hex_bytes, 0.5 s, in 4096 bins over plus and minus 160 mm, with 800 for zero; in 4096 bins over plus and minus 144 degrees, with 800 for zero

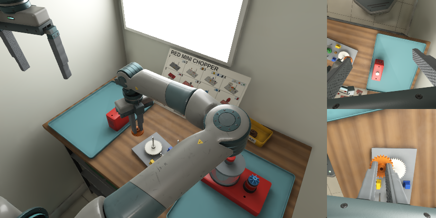R -104 657 545, -1 100 0, 83 1 55, 17. L -332 342 497, 0 100 0, -96 0 27, 128. Camera 803, 0 71 71, 100 0 0

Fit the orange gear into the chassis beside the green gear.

3E8A089FA7FE7F97A7F068027FC7FF800800800000
